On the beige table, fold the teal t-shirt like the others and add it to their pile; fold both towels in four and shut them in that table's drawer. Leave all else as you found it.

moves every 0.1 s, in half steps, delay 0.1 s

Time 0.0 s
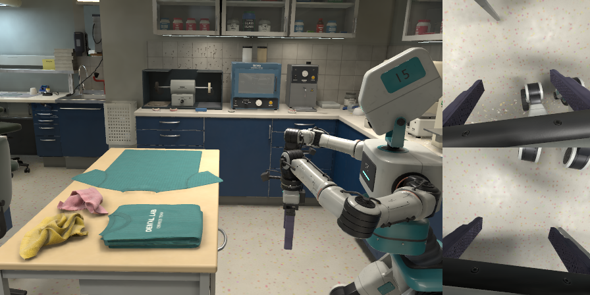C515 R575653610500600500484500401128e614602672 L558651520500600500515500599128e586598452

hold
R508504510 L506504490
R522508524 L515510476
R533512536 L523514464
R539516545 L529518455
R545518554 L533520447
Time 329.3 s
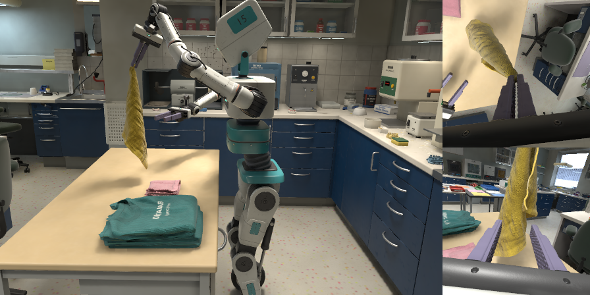C515 R423589711443507418418499557054e509560819 L400522675453587513415459466005e468516628

hold
hold
hold
hold
hold
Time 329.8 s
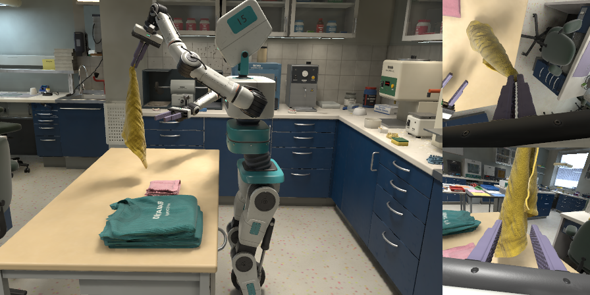C515 R423589711443507418418499557054e509560819 L400522675453587513415459466005e468516628

hold
hold
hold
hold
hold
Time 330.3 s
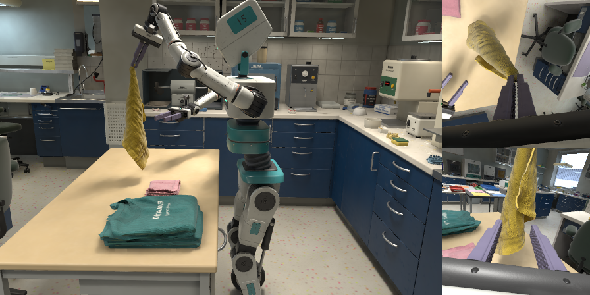C515 R423589711443507418418499557054e509560819 L400522675453587513415459466005e468516628

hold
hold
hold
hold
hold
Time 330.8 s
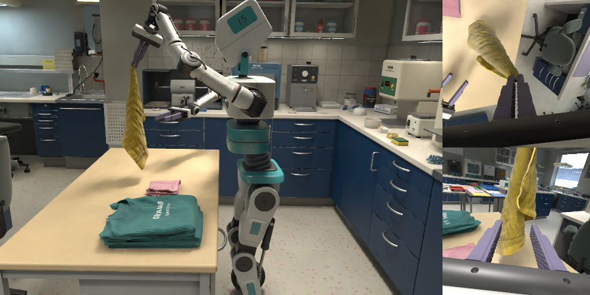C515 R423589711443507418418499557054e509560819 L400522675453587513415459467005e468516628

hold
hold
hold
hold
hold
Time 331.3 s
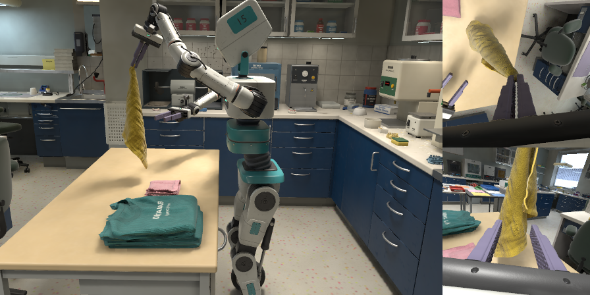C515 R423589711443507418418499557054e509560819 L400522675453587513415459467005e468516628

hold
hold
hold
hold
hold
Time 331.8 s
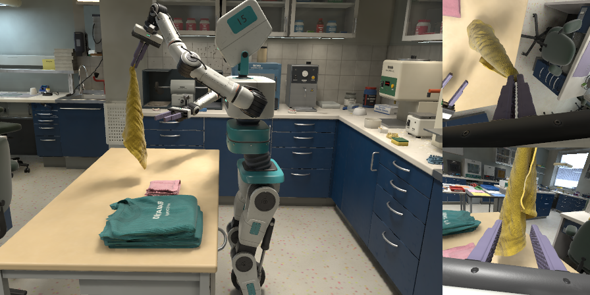C515 R423589711443507418418499557054e509560819 L400522675453587513415459467005e468516628

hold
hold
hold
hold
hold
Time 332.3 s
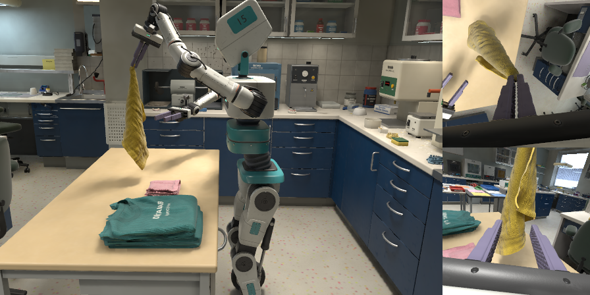C515 R423589711443507418418499557054e509560819 L400522675453587513415459467005e468516628

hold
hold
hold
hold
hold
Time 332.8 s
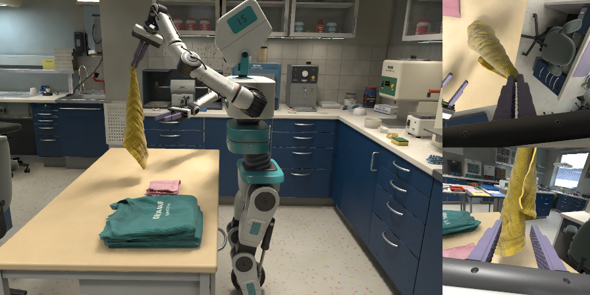C515 R423589711443507418418499557054e509560819 L400522675453587513415459467005e468516628

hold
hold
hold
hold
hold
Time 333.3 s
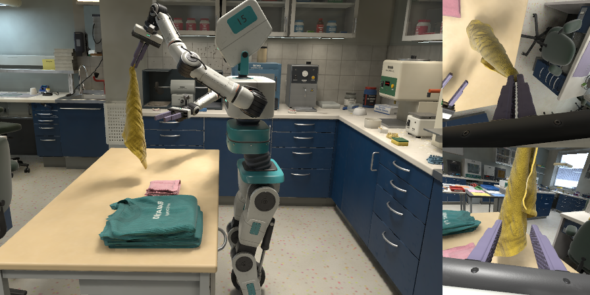C515 R423589711443507418418499557054e509560819 L400522675453587513415459467005e468516628

R487498487500502500497
R473494476
R470492474500502500500e475536488
R473492478500504500500e487548489
R473494480498504500492e487552485
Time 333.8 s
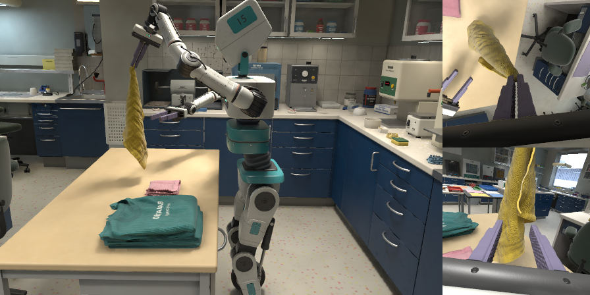C515 R418588706442507419419500558051e505565817 L400522675453587513415459466005e468516628

R469490478498504500488e483556483
R467490478
R467490478500504500496
R467488476e476550472
R469492476498504500500e472534474
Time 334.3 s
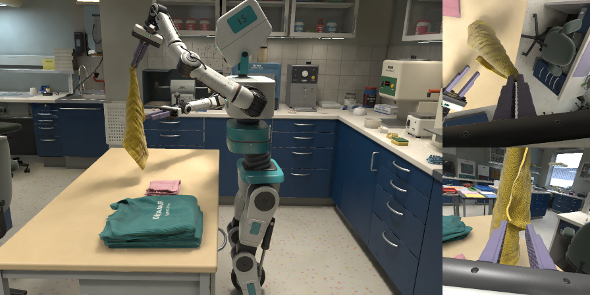C515 R409586699440507421420500560035e499579811 L400522675453587513415459466005e468516627

R477492483
R491496491500502500500
hold
hold
hold
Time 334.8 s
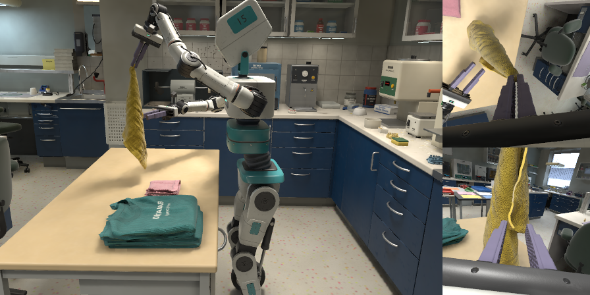C515 R405585696438507422421501562035e495584807 L400522675453587513415459467005e468516628

hold
hold
hold
R495500492
R489500481
R485500477
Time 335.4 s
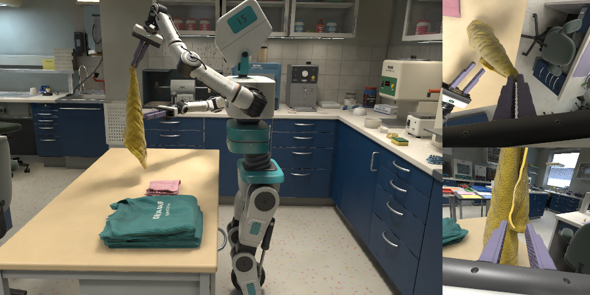C515 R405585696438507422421501562035e494584807 L400522675453587513415459467005e468516628

R485500479e477504485
R487500479
R485498479
R485500479
R487500481502500500500
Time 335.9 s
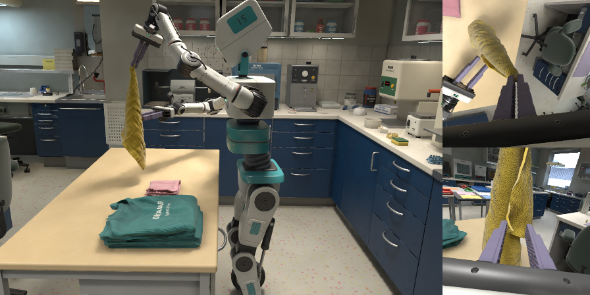C515 R401585690438507422421501562035e488587802 L400522675453587513415459467005e468516628

R493500490
hold
hold
R500500500500500500464
hold
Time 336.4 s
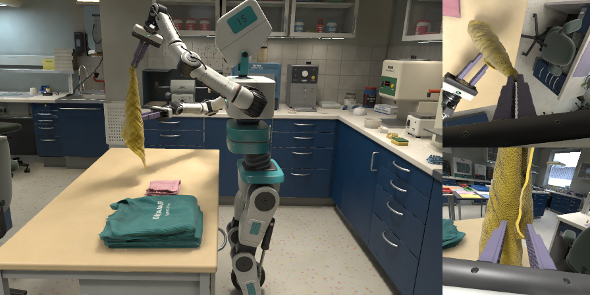C515 R399585687438507422421500562035e486588800 L400522675453587513415459467005e468516628

hold
hold
hold
hold
hold
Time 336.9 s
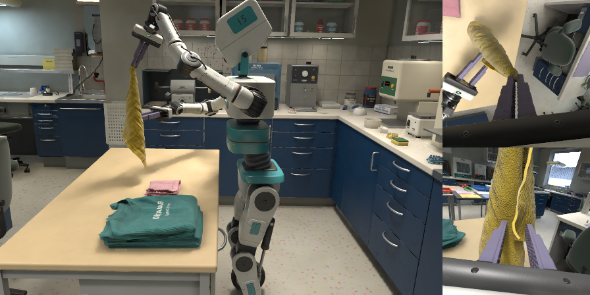C515 R399585687438507422421500562035e486588800 L400522675453587513415459467005e468516628

hold
hold
hold
hold
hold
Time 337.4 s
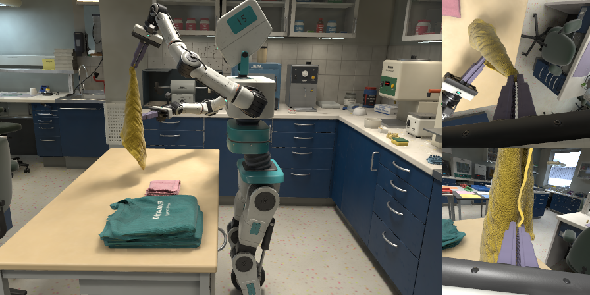C515 R399585687438507422421500562003e486588800 L400522675453587513415459466005e468516628

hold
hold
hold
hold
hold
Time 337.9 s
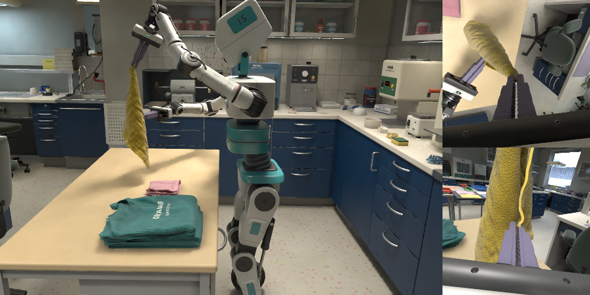C515 R399585687438507422421500562003e486588800 L400522675453587513415459466005e468516628

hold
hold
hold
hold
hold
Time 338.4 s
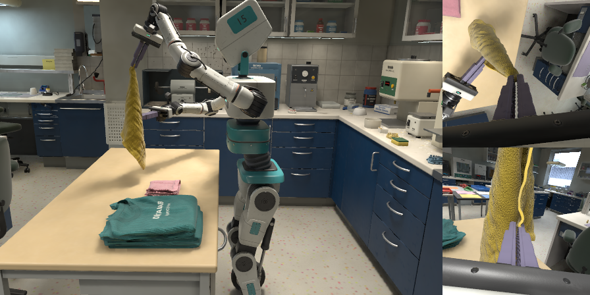C515 R399585687438507422421500562003e486588800 L400522675453587513415459467005e468516628

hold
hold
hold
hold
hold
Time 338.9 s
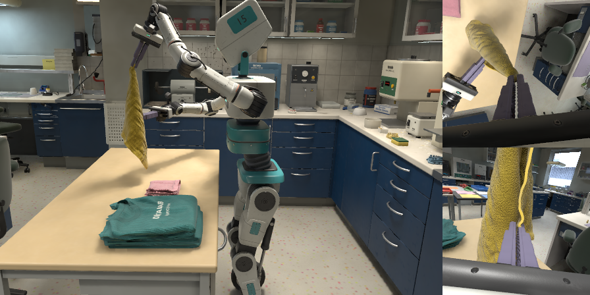C515 R399585687438507422421500562003e486588800 L400522675453587513415459467005e468516628

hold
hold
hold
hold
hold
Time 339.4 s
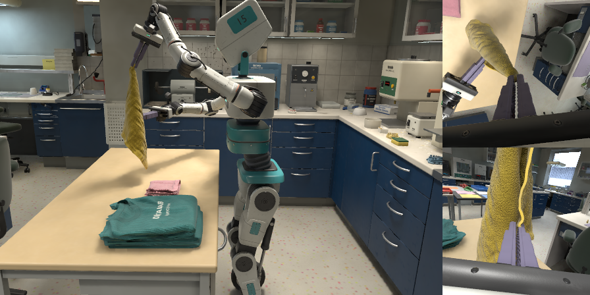C515 R399585687438507422421500562003e486588800 L400522675453587513415459467005e468516628

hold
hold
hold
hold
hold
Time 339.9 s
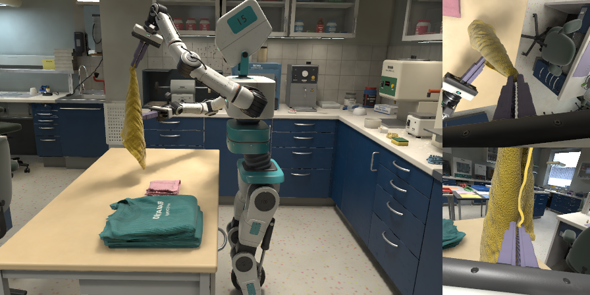C515 R399585687438507422421500562003e486588800 L400522675453587513415459467005e468516628

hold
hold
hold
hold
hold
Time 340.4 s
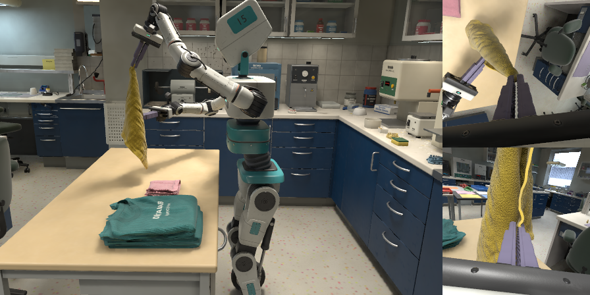C515 R399585687438507422421500562003e486588800 L400522675453587513415459467005e468516628

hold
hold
R507488512506496498500e494440526 L504500500500502498500
R512478527510492495500e493384546 L508500500500504496500
R512480531510492493500e498388538 L508500500
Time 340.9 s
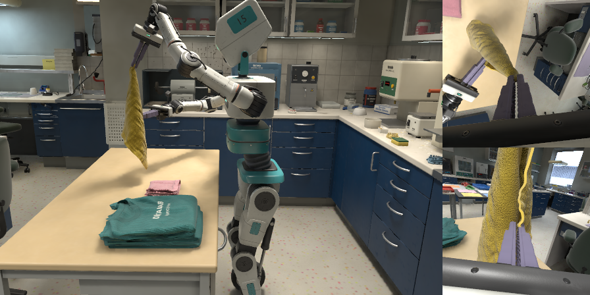C515 R401582690441511420420499559003e485576804 L401522675454588514414460468005e468516628

R509486521508496495500e501424520 L506500500500502498500
R505490514506498498500e501440512 L504500500
R508490504506494498500e498434508 L504500500500500498500
R512492501506492496500e494420502 L504500502e502498500
R505492512506496496500e500406500 L504500502498502498500
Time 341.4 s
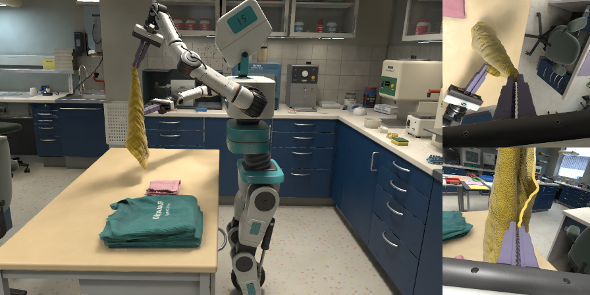C515 R403579693445518418417499556003e485556808 L402522676456589514413462468005e468516628

R499488522e504404496 L504500500
R501486522506498496500e507398488 L506502500500502498500
R505488522510498497500e511400483 L506502500500502498500
R509486523510496495500e517412483 L506502500500502498500
R509484523508494495500e519436487 L508502502500502498500
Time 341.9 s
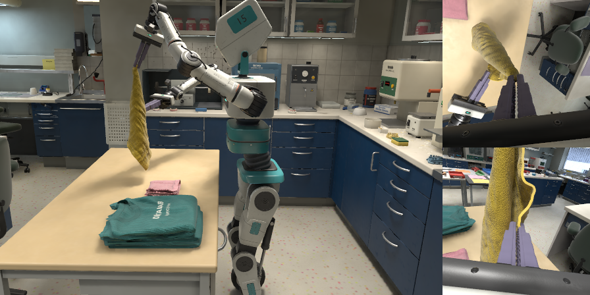C515 R404576699447524419416498554003e486535806 L404523676458589514412463470005e468516628

R509486523508494495500e518464495 L508502502500502496500
R509486521508494495500e522482505 L506502502498504496500
R509484523510496495500e523494511 L506502502
R510482527512494495500e525498514 L510502503500502498500
R512478531512492493500e525494512 L512504503500504496500
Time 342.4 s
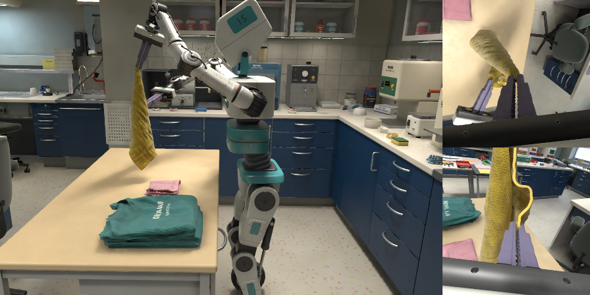C515 R406571705453533418413497549003e492526806 L406523677460591515410465473005e468516628

R514478535515492491500e524490507 L512506503498504494500e502496498
R514478537515492491500e522486503 L512506505498504494500e504494496
R514478535515492491500e518486501 L512506505500504496500e502496494
R514476535517490491500e514486499 L514506505500504496500e502498494
R516474533517490491500e510486497 L514506505498504496500e500498498
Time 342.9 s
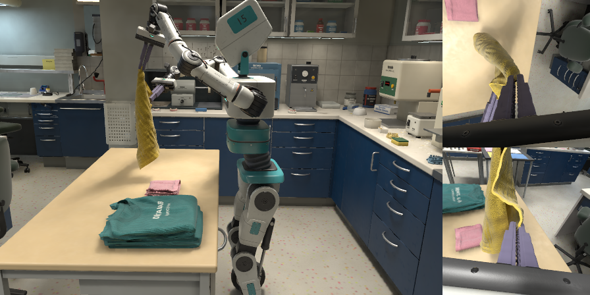C515 R410564716463549421409498541003e499522808 L409525678465592516408469477005e469515627

R516476533514492493500e506490498 L514506505498504494500
R516478533514492493500e502494498 L516508505498506494500
R514478531515490491500e496496496 L516508505500506494500
R514480529516490493500e494496494 L514508505500504494500e502498494
R516480529520490497500e496494496 L514508505500504494500e502494492
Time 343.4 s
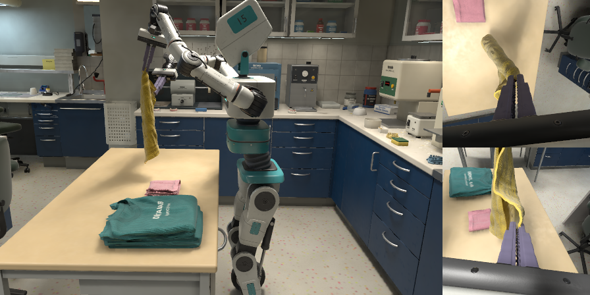C515 R414558724473561426406500535003e500521807 L413527679471594516405474481005e468516627

R516478531520490499500e496492494 L516508507500504494500e500498494
R516480529520492497500e495492492 L516510507500506494500e500500496
R514482529520492497500e491494491 L516512507500506494500e500502496
R514482527520490497500e491494491 L515510509500506494500e498502496
R516480527520490497500e489492491 L517512509500506494500e496504496
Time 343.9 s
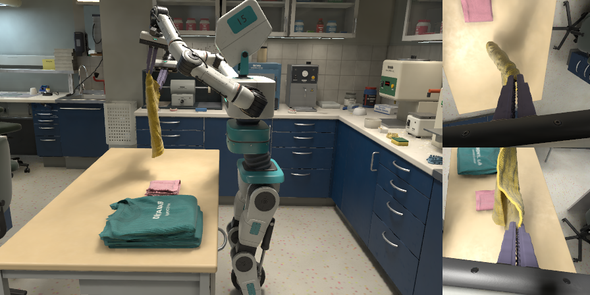C515 R418553733480575437404496526003e499519806 L417530681476596518403479486005e469515625

R516480529520492499500e491492489 L517512509500504494500e496504496
R516482527520492499500e489492489 L517512509500504494500e498506498
R516484525520490497500e487492487 L517512511500506494500e498506498
R516484525520490497500e485492487 L517514511500506494500e496504496
R516484525522492499500e491486485 L517516511500506494500e498504494
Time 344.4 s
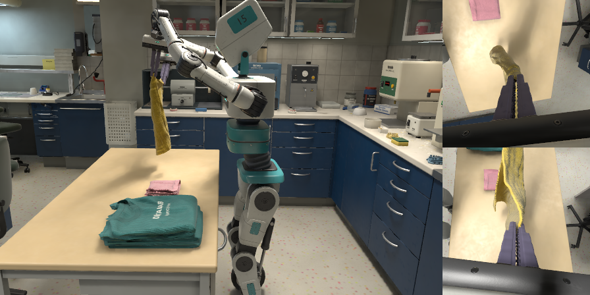C515 R423547740486586451402494517003e496517803 L422533684482597519402484491005e468516625

R516484525522492499500 L519516511500506494500e498504494
R516482525520490497500 L519516509500504492500e498504494
R516484525520490497500 L519516511500504492500e498504496
R516486525520492497500 L517518513500506494500e498504496
R517486523520492497500 L519516513500506494500e500502494
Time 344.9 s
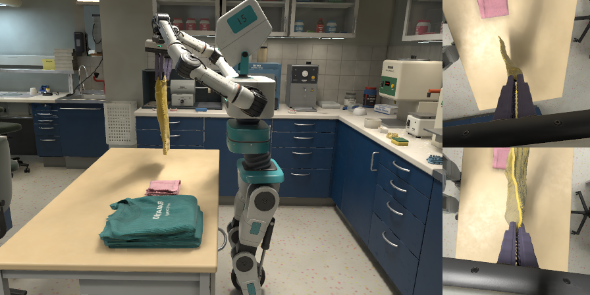C515 R428543747491594468401493507003e495512799 L427538687489597520401490495005e467517623

R517486521520490499500 L519516511500506494500e502498492
R511492513514494499500 L514510507500504496495e502498494
R504496504 L506504504e502500496
R500500502
hold
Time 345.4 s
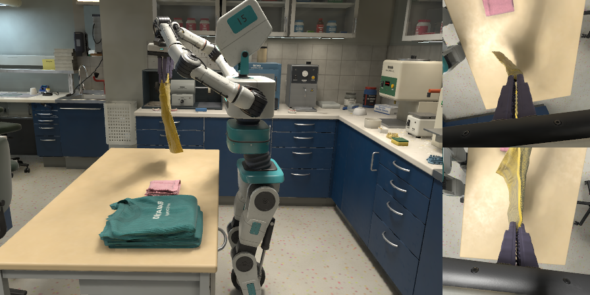C515 R430541751493598479400494502003e495508796 L430541689493598521400493499005e467517622

hold
hold
hold
hold
hold
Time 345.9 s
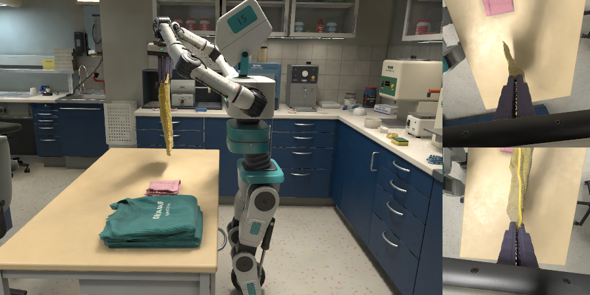C515 R430541751493598479400494502003e495508796 L430541689493598520400493499004e467517622

hold
E499500
E486507
E464519
E444530
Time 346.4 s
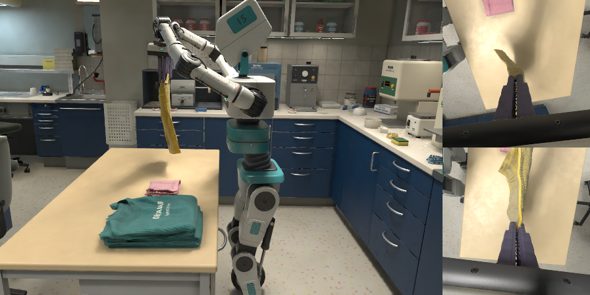C515 R430541751493598479400494502003e495508796 L430541689493598520400493499004e467517622

E442531
E459522
hold
hold
hold
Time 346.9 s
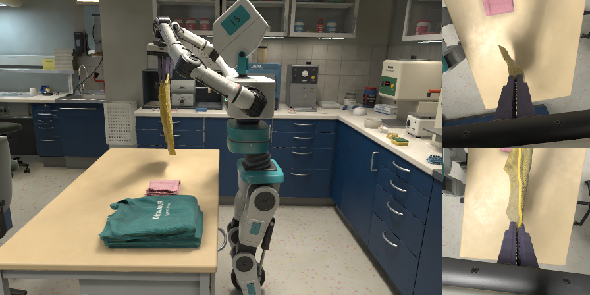C515 R430541751493598479400494502003e495508796 L430541689493598520400493499004e467517622

hold
hold
hold
hold
hold
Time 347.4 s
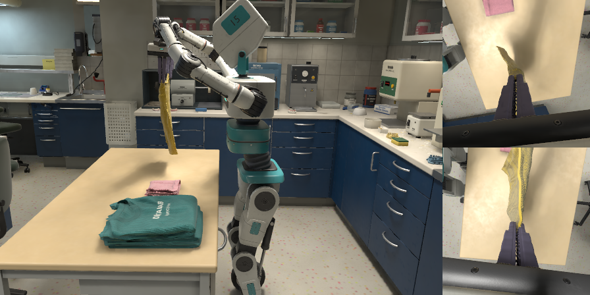C515 R430541751493598479400494502003e495508796 L430541689493598520400493499004e467517622

hold
hold
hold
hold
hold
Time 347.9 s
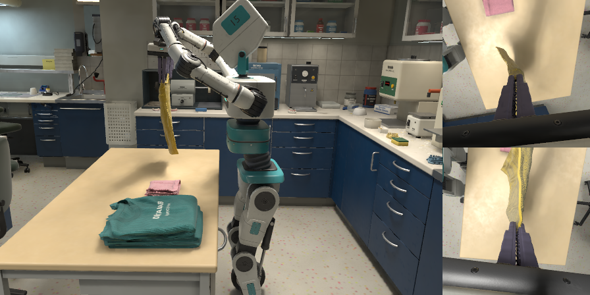C515 R430541751493598479400494502003e495508796 L430541689493598520400493499004e467517622

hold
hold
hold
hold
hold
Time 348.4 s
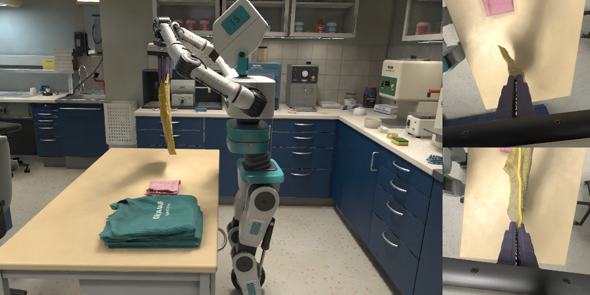C515 R430541751493598479400494502003e495508796 L430541689493598520400493499004e467517622

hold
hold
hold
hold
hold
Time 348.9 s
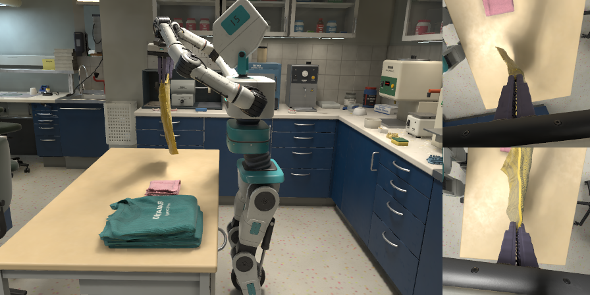C515 R430541751493598479400494502003e495508796 L430541689493598520400493499004e467517622

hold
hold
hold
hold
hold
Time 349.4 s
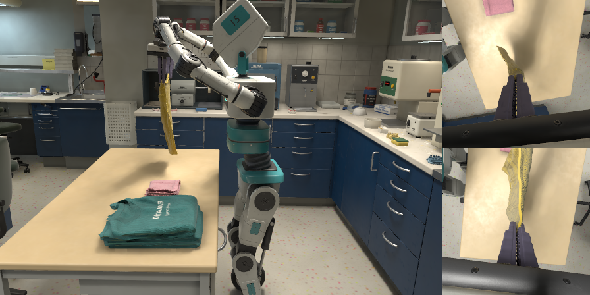C515 R430541751493598479400494502003e495508796 L430541689493598520400493499004e467517622

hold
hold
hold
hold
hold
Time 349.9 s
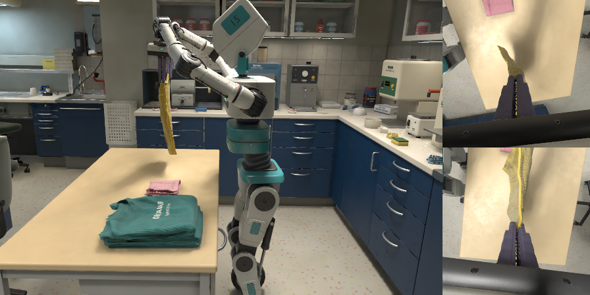C515 R430541751493598479400494502003e495508796 L430541689493598520400493499004e467517622

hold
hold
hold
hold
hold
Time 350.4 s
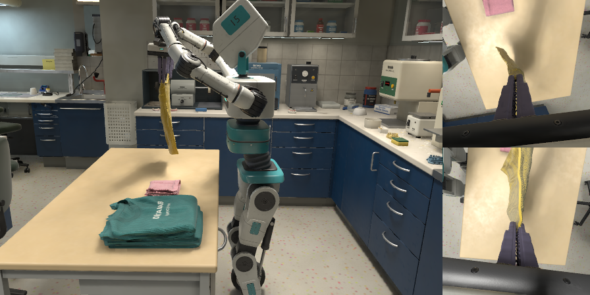C515 R430541751493598479400494502003e495508796 L430541689493598520400493499004e467517622

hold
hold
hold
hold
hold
R514508497500498500500 L513508493500504500500e500500482
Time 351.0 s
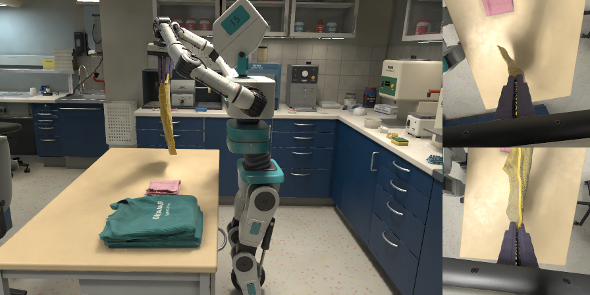C515 R430541751493598479400494502003e495508796 L430541689493598520400493499004e467517622

R525518495500498498500 L526518488500510498500e503500465
R531520492 L532520487501512496500e505498462
R531520492502498498500 L530520488501512496500e505496464
R531520494501498496500 L530520488499512496500e507494466
R531520494 L530520486499512496500e510492467
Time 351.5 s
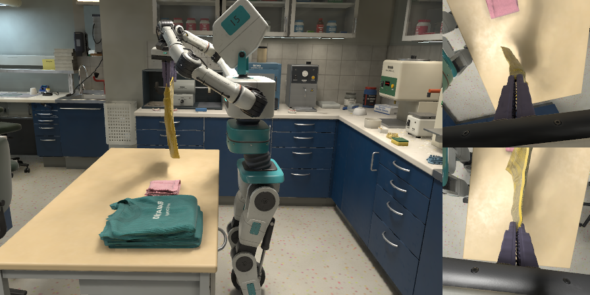C515 R437546749495598480400495501003e498511800 L437545686497598521400495507003e468517614

R531520494499500496500 L530520488499512496500e512492469
R529520494 L530520488499512496500e512492471
R529522494499498496500 L530520488499512496500e512492471
R529522494 L530520486499512496500e513492473
R529520494501498496500e503520514 L530520488499512496500e509500476
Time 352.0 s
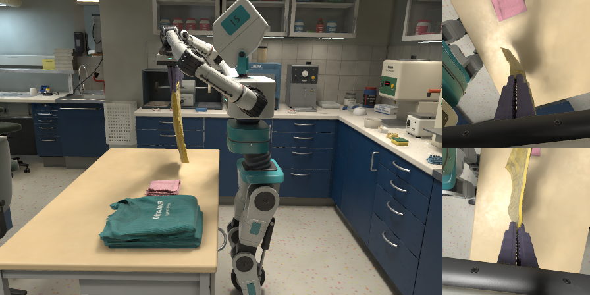C515 R446551747498598479400498500003e501514804 L446551683502598521402498518003e471514606

R529518494e497524513 L528518488499510496500
R518512496 L516512491500506498500
L505504497
hold
hold
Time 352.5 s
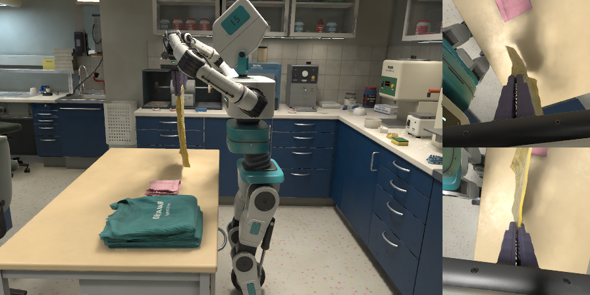C515 R451555746499598479400499500003e502518807 L450554681505598521403500524003e472515601

hold
hold
hold
hold
hold
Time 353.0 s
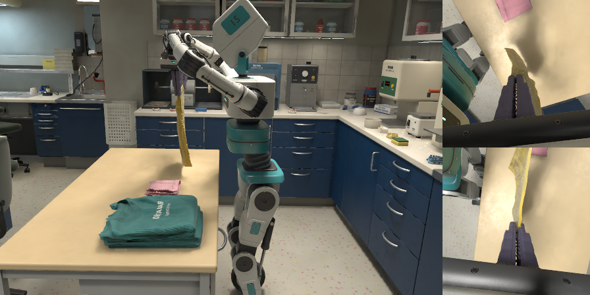C515 R450555746499598479400499500003e502518807 L450554681505598521403500524003e472515601

hold
hold
hold
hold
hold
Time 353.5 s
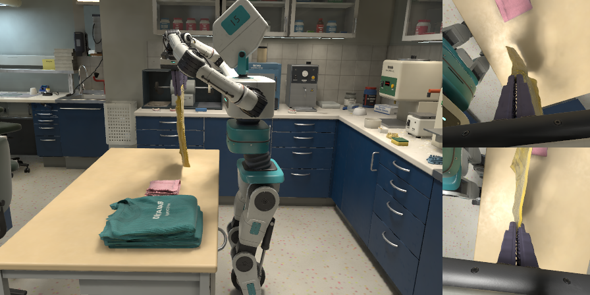C515 R450555746499598479400499500003e502518807 L450554681505598521403500524003e472515601

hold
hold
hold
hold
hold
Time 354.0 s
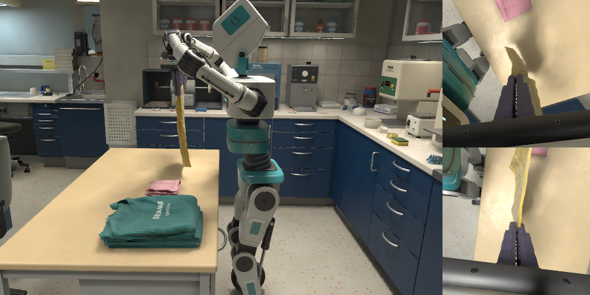C515 R450555746499598479400499500003e502518807 L450554681505598521403500524003e472515601

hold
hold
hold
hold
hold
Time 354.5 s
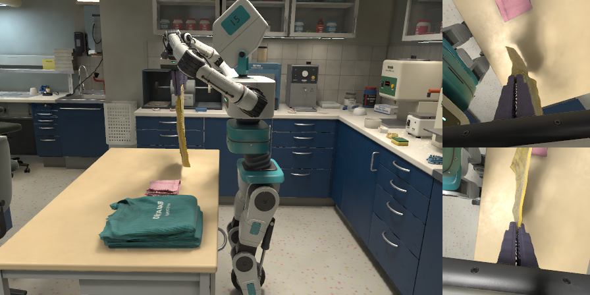C515 R450555746499598479400499500003e502518807 L450554681505598521403500524003e472515601

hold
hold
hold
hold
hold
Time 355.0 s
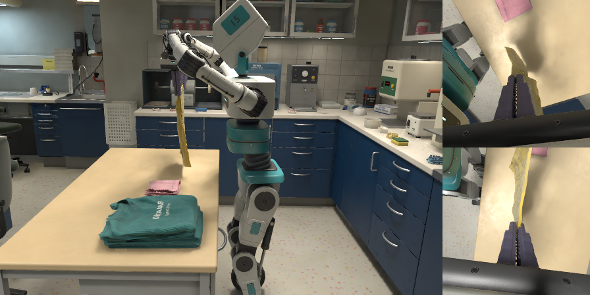C515 R450555746499598479400499500003e502518807 L450554681505598521403500524003e472515601

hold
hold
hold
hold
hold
